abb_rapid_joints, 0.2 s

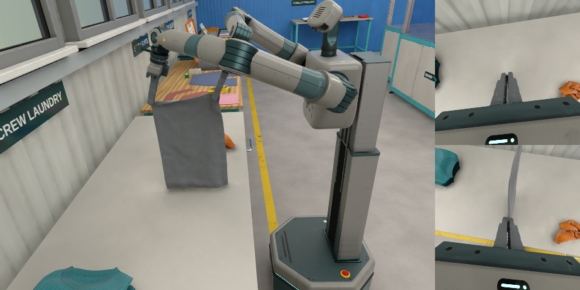R joints 124 0 -91 98 97 -82 98, 535 159 1240, 43 9 -90, 4 -100 -8, 4. L joints 119 23 -107 66 106 -78 41, 798 164 1240, 34 -6 -94, -2 -100 6, 6. Torso joints 738. Base. Camera 440 1348 1632, 7 -89 -46, -100 -5 -6
T_ROB_R: MoveAbsJ [123.8,-0.3,-91.4,98.1,96.8,-82.1,97.9], vmax, fine, tool0;
T_ROB_R: g_MoveTo 3.7;
T_ROB_L: MoveAbsJ [118.5,22.6,-107.4,66.3,105.8,-78.0,41.1], vmax, fine, tool0;
T_ROB_L: g_MoveTo 5.6;
Set_torso [737.6];
Set_base [0.0,0.0,0.0];

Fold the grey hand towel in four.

T_ROB_R: MoveAbsJ [123.0,-2.6,-92.8,97.2,95.6,-80.6,99.3], vmax, fine, tool0;
T_ROB_R: g_MoveTo 0.0;
T_ROB_L: MoveAbsJ [117.6,24.8,-107.8,68.4,104.6,-76.5,41.0], vmax, fine, tool0;
T_ROB_L: g_MoveTo 7.0;
Set_base [0.0,0.1,0.0];
